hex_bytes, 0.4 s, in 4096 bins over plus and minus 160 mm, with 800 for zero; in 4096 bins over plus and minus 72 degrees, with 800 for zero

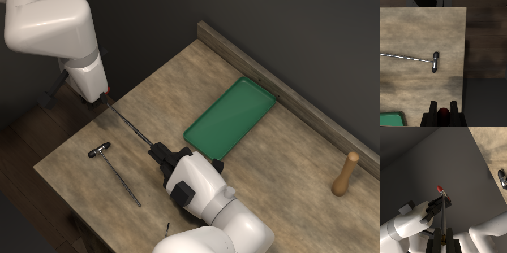R -61 1128 617, -70 -2 72, -40 85 -36, 5. L -214 1104 744, 0 100 0, -70 0 72, 15. Camera 2136, 0 85 52, 100 0 0

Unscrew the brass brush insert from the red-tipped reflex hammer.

8068077F78018022B7FFF800800800800800800FFF
